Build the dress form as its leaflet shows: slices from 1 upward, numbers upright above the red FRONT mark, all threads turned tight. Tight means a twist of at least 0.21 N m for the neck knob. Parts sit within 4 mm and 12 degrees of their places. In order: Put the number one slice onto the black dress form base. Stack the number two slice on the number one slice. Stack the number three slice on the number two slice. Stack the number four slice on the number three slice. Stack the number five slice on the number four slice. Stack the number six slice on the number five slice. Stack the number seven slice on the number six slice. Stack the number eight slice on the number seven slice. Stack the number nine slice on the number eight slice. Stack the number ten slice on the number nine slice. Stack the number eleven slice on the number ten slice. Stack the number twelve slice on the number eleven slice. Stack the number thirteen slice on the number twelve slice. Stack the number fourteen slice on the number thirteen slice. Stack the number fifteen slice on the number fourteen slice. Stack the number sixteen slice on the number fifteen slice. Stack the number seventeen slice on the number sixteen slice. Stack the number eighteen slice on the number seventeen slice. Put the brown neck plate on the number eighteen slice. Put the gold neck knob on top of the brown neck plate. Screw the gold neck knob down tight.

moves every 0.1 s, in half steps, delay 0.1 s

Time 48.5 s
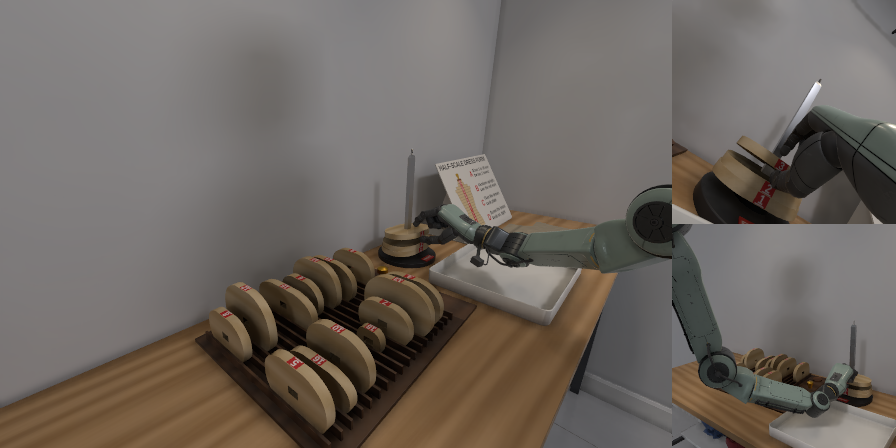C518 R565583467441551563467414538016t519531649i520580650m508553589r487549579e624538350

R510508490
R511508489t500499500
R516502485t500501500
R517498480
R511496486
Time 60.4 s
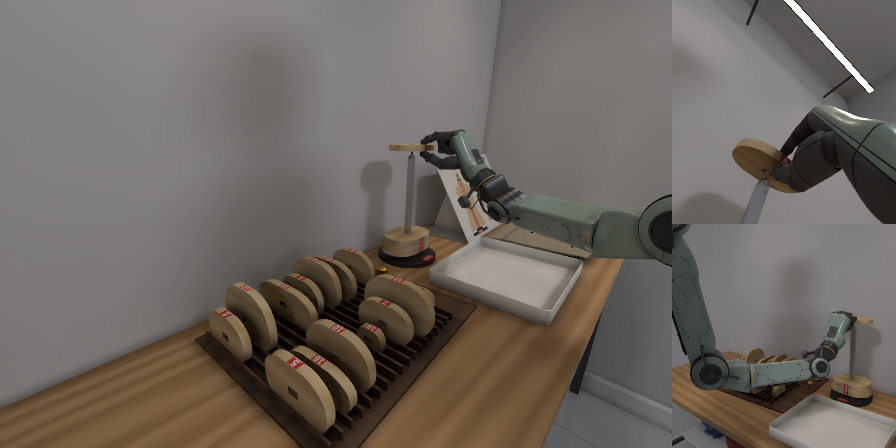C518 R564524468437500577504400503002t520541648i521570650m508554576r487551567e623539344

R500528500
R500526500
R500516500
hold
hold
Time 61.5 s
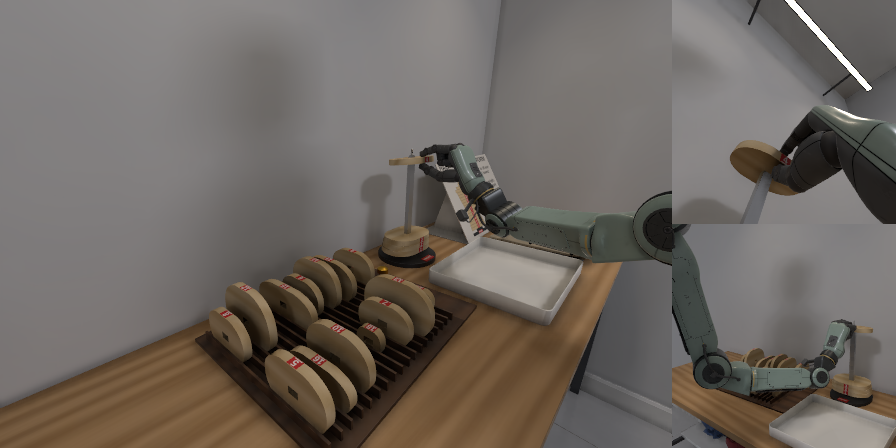C518 R564531468437500577504400503005t520539649i521572651m508554576r487551567e623539345

R497518503485500487500t500498500i499503500
R497530503485500487500t500493499i498508499m500499503r500499503
R497546503483500486500t500492500i499507500m500500505r500497507
R497558503483500486500t500493500m500497507r500498509
R497572503485500487500i500501500m500499508r500499507
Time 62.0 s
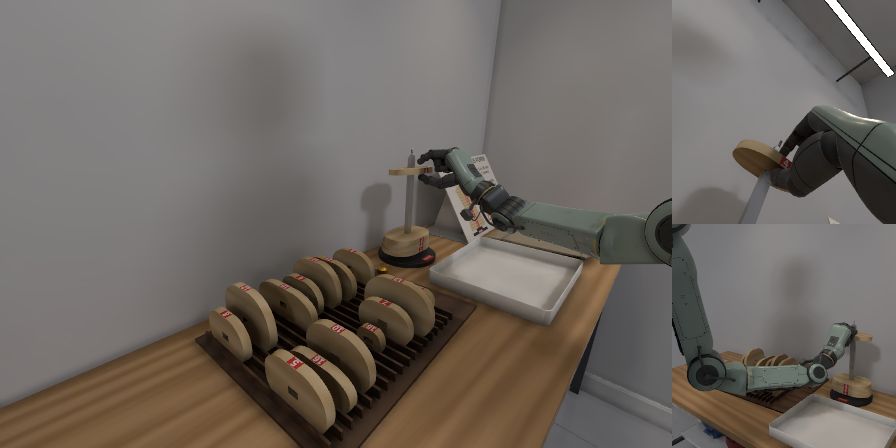C518 R564540469438520576491402519016t519532648i520580650m508553580r487549572e624540341

R497584503485500487500t500499500m500501505r500500505
R496592504483500486500m500502504
R496594504483500486500t500502500m500500503r500500502
R496584504483500486500m499500503
R497572503483500486500t500503500
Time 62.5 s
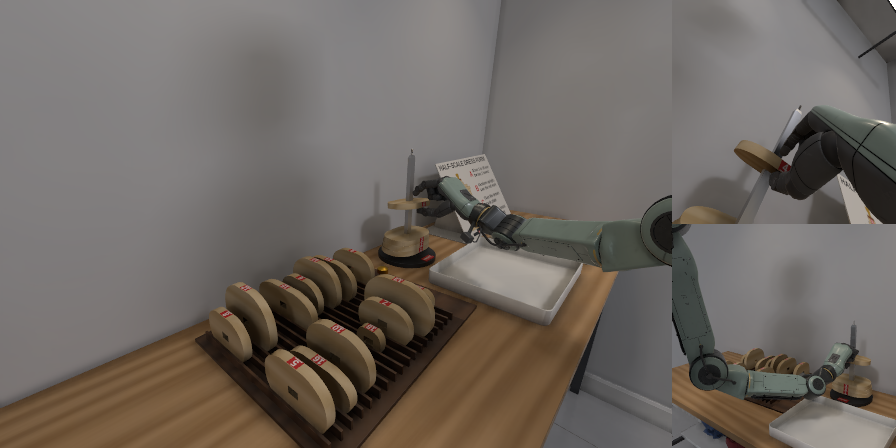C518 R563563469441537572480407532018t519529649i520580650m508552587r487549579e624539344

R499552501489500491500t500503500
R499538501m500500501
R499528501
R500526500
R503516497
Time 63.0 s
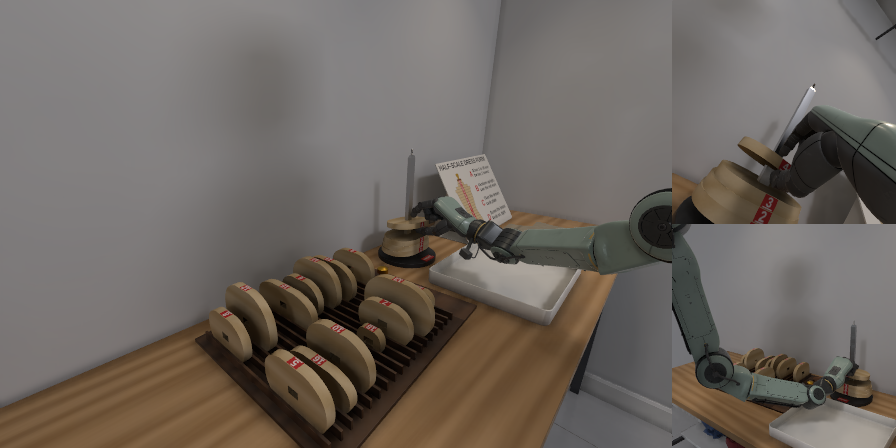C518 R563578470444546569475411539015t520532649i521579650m508552589r487549580e623538348

R507506493
R510500487
R510500487
R510500490
R510500490t500499500
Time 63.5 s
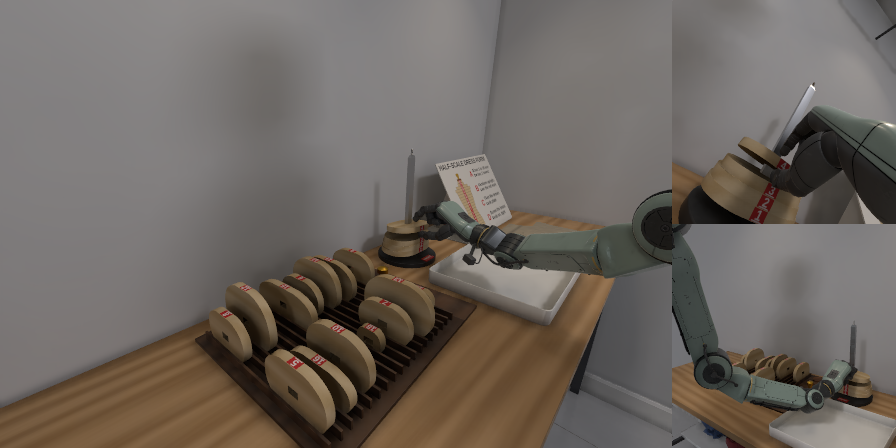C518 R564579467444546569474412539014t520533649i521580650m508552589r487549580e623539346

R510506490
R510510487
R514506483
R517500480
R513498487t500501500
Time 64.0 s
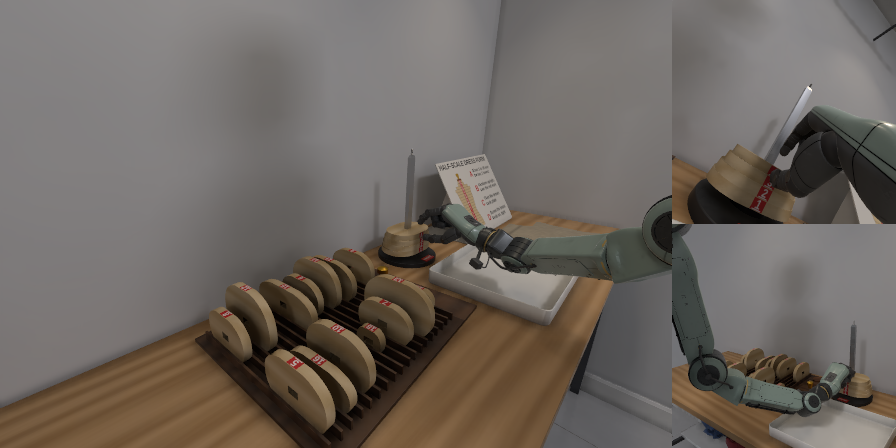C518 R568581464444546568474412539015t520532649i521580650m508552589r487549580e624539342

hold
hold
hold
hold
R490496487500496497500t500501500i500499500
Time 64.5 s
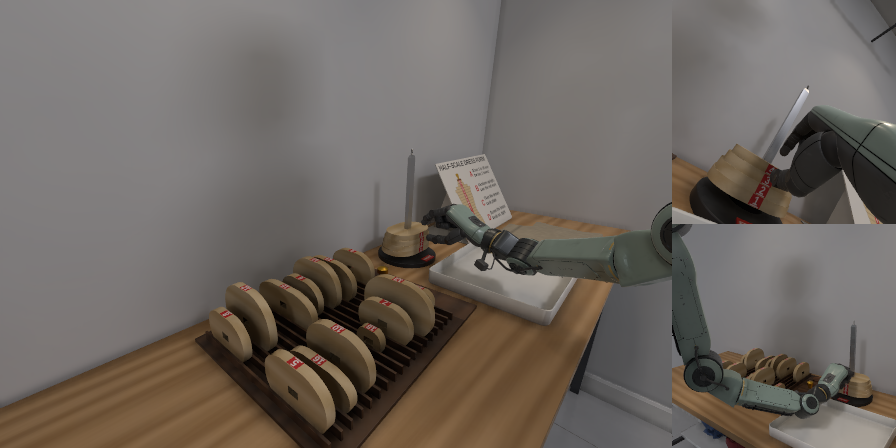C518 R569580462444546569475412539014t520533649i521580650m508552589r487549580e625540340

R479492476500492497500t500503500i500498500
R471490464500490494500t500509498i501491498m500500498r500500498
R465490456500486494500t500501500i500499500m500500501r500499500
R457490447501482493500t500498500m500500501r500500501
R450488440500478492500
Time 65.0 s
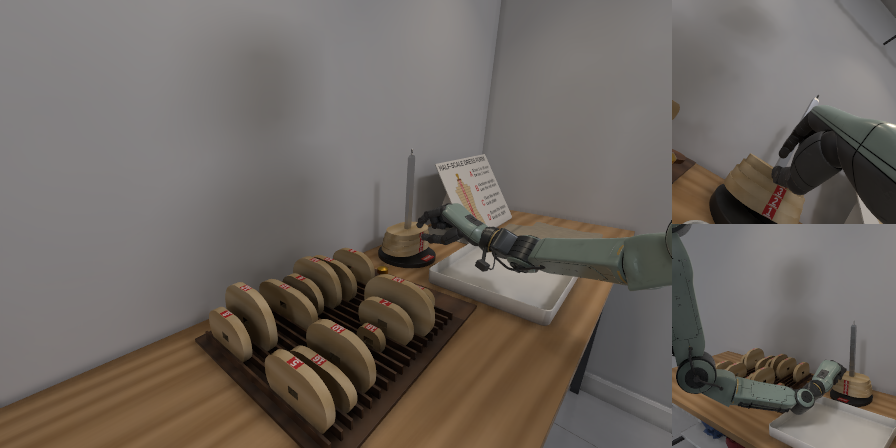C518 R563579455441549564468413537005t520539648i521574649m508552589r487548579e626540335

R444486435500476492500
R441486429500474489500
R438486426502470487500
R435486423502468487500
R434486422499468487500
